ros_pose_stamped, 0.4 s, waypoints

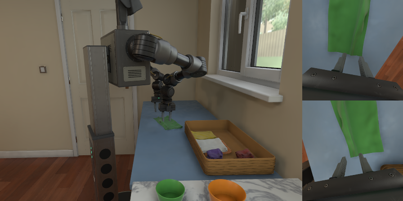R 354 49 872, 2 10 -100, 97 -23 0, 38. L 414 287 871, -2 -10 -99, -97 24 0, 38. Base. Camera -273 -1042 1299, 41 88 -22, 90 -43 -2
right_pose: {position: {x: 0.3545, y: 0.0489, z: 0.8721}, orientation: {x: -0.784, y: -0.618, z: -0.037, w: 0.032}}
right_gripper: {position: 0.0383}
left_pose: {position: {x: 0.4142, y: 0.2874, z: 0.8714}, orientation: {x: 0.617, y: -0.786, z: 0.031, w: 0.040}}
left_gripper: {position: 0.0379}
base: {forward: 0.0000, left: 0.0000, turn_left: 0.000}

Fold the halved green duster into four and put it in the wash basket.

right_pose: {position: {x: 0.3543, y: 0.0490, z: 0.8719}, orientation: {x: -0.784, y: -0.618, z: -0.037, w: 0.032}}
left_pose: {position: {x: 0.4133, y: 0.2886, z: 0.8714}, orientation: {x: 0.618, y: -0.784, z: 0.030, w: 0.040}}
base: {forward: 0.0000, left: 0.0000, turn_left: 0.088}
